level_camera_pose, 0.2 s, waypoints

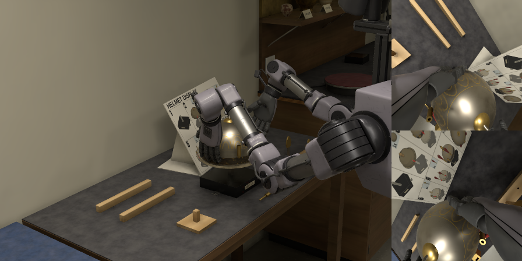R 149 678 1940, -72 37 -59, 6 88 48, 39, tips 69 88 86, 30 140 101, 5 143 112, -19 131 110, -44 119 89. L 60 678 1846, 51 35 79, 46 -88 9, 38, tips 69 -88 86, 30 -140 101, 5 -143 113, -19 -133 109, -44 -119 89. Base. Camera 1674, -1 34 94, 100 3 0
R537670735428537441506588548039t500500500i500500500m500500500r500500500l500500500 L515670712551535579546412509038t500500500i500500500m500500500r500500500l500500500 B500500500

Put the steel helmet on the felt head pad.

R538668736427530439501590543021m500479513r501488507l500501500 L515668711553527580541409504021m500519511r501513509l500500499
